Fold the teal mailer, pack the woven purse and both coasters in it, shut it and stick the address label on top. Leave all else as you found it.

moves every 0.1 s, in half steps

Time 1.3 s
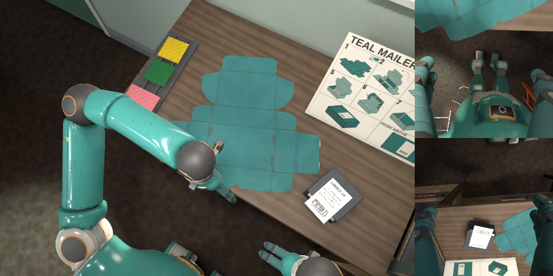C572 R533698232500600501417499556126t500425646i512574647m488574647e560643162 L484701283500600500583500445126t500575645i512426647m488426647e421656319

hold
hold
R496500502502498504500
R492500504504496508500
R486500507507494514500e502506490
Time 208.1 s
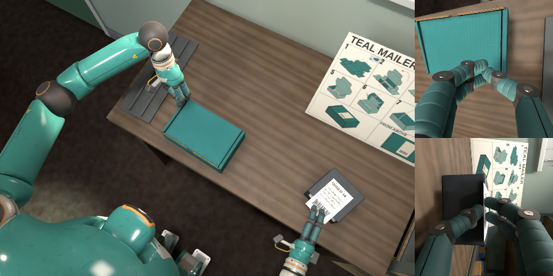C572 R559740265546507588503400506000t500492646i512508647m488508647e556672183 L462720350512595470427529562000t500506645i512497646m488497646e389680335

Rt500510494i500492496m500492496
Rt500510495
Rm500492497
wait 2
R500492500
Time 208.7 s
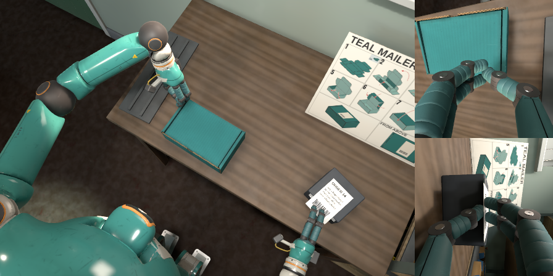C572 R559740266546507588503400506000t500494645i512507646m488507646e556672183 L462720350512595470427529562000t500506645i512497646m488497646e389680335

R500482500
R498474498i500492497e500476496
R498470498
R498466496
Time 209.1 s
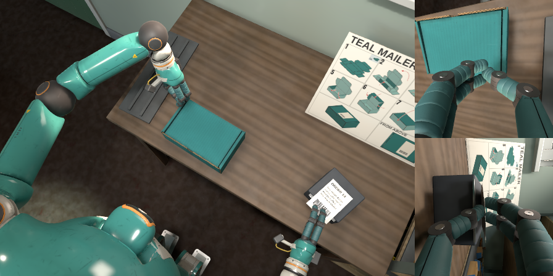C572 R559735265546507588503400506000t500494645i512507646m488506646e556668181 L462720350513595470427529562000t500506645i512497646m488497646e389679335

R496464496
R492462496
R488462494
R472464489
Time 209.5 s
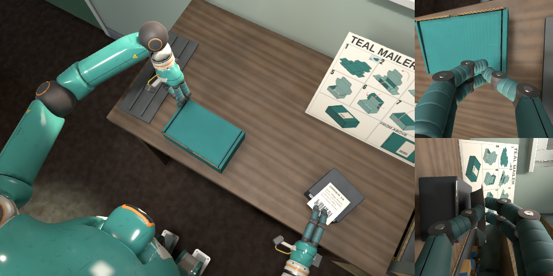C572 R558728264546507588503400507000t500494645i512507646m488506646e555662177 L462720350512595470427529562000t500506645i512497646m488497646e389680335

R454466488502498500500
R442476506500496500500
R431486529500492502500
R426494551500490502500e512532549
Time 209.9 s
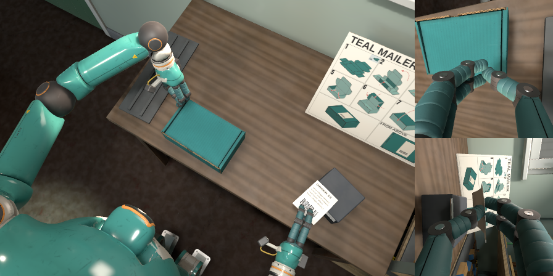C572 R545722265543508590504400507000t500494645i512507646m488506646e555662177 L462720350512595470427529562000t500506645i512497646m488497646e389680335

R421498561498488502500e511540565
R421498567498488502500e509544570
R421500565498488502500e505546574
R419498567498488502500e499546578
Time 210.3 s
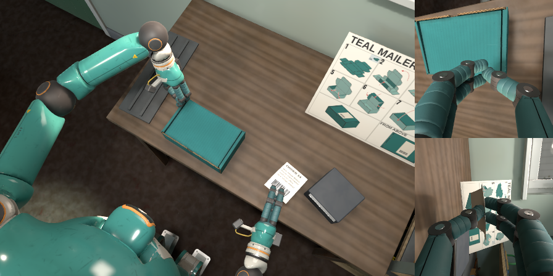C572 R527722279536510593505400509000t500494645i512507646m488506646e557672193 L462720350512595470427529562000t500506645i512497646m488497646e389680335

R419500567498488502500e493546580
R421498565498488502500e487542582
R421500565498488502500e482540585
R421500567498488502500e476536587
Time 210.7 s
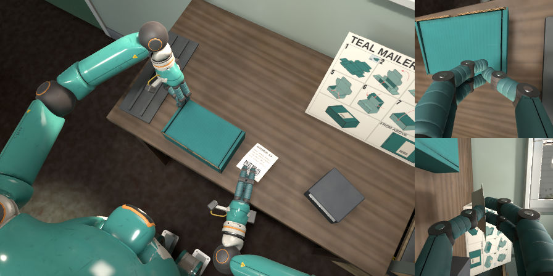C572 R509722294527512596505401511000t500494645i512507646m488507646e554681211 L462720350512595470427529562000t500506645i512497646m488497646e389680335

R421500565498488502500e471530583
R421498563498488502500e467526581
R425498561498488502500e465522575
R452502540e474514547
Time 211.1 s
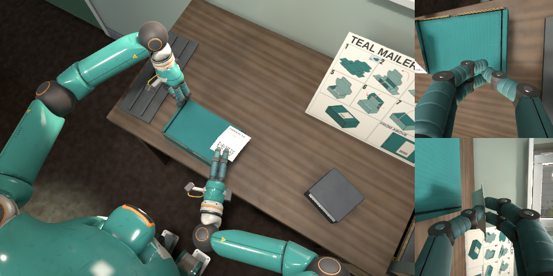C572 R492722308519514597505401513000t500494645i512507646m488506646e547688229 L462721350512595470427529562000t500506645i512497646m488497646e389680335

R483498513e489502516
hold
hold
hold
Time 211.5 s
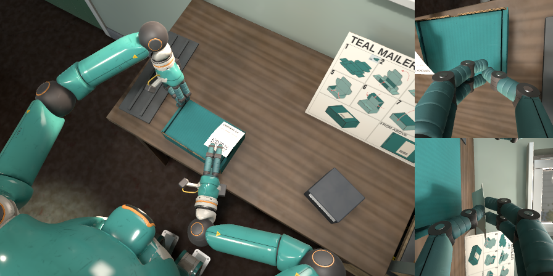C572 R489721310518514597505401513000t500494645i512507646m488506646e546688231 L462720349512595470427529562000t500506645i512497646m488497646e389680335

hold
R477504519
R454508538498500502500e466522551
R446510546e458522558
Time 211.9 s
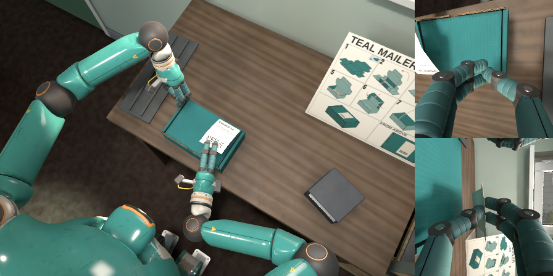C572 R485722314518514597506401514000t500494645i512507646m488506646e542690236 L462720349512595470427529562000t500506645i512497646m488497646e389680335

R446510544498500502500e456522552
R455514534498500502500e460520540 L502500500
R465520525498500502500 L504504496
R479524515 L514508489
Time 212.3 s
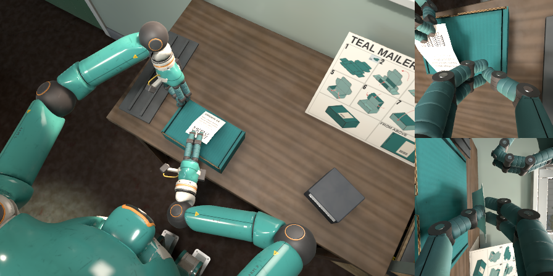C572 R474726321518516597507401515000t500494645i512507646m488507646e533695245 L462721349512595470427529562000t500506645i512497646m488497646e389680335

R490526508t500506497i500494497m500495498 L527512483
R496518502t500502499i500498499m500498499 L535516479
Rt500499500i500501500m500501500 L539518476
Rt500498500i500502500m500502500 L539520474
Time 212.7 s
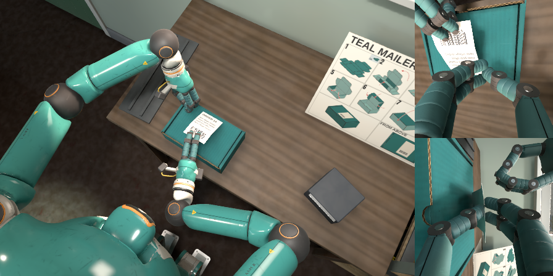C572 R473729322518516597507401515000t500493645i512508646m488507646e531698245 L469724345512595470427529562000t500506645i512497646m488497646e394681334

R500498500t500497500i500504500m500504500 L537520476
R500496500t500496500i500505500m500505500 L537520476
Rt500492500i500505500m500506500 L535520477
R500498500t500492500i500504500 L525522483
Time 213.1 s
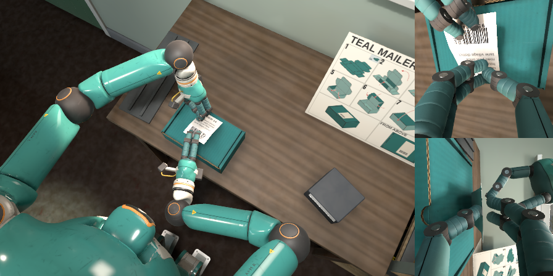C572 R473729322517516597507401515007t500488645i512512646m488512646e531698245 L477728340512595470427529562000t500506645i512497646m488497646e401683331

R500498500t500492500 L516524489
L508524494
Rt500497501 L504526496
Rt500499501 L502524498
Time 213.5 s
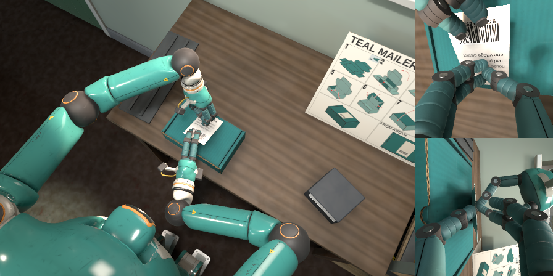C572 R473729322517516597507401515017t500481645i512515646m488514646e531698245 L480733338512595470427529562000t500506645i512497646m488497646e403685330

Rt500500501m500501500 L502520500
Rt500502500 L502516500
L500512500
Rt500503500 L500510500
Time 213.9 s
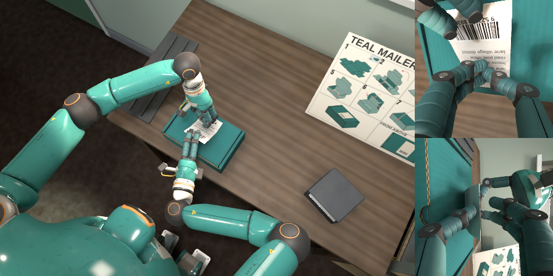C572 R473729322517516597507401515017t500481646i512515646m488515646e531698245 L480737338512595470427529562000t500506645i512497646m488497646e403687329

L500512500
Rt500503500 L500514500t500496498i500504498m500504498
L500516500t500488494i500510495m500510495
Rt500503499 Lt500481489i500516491m500516492
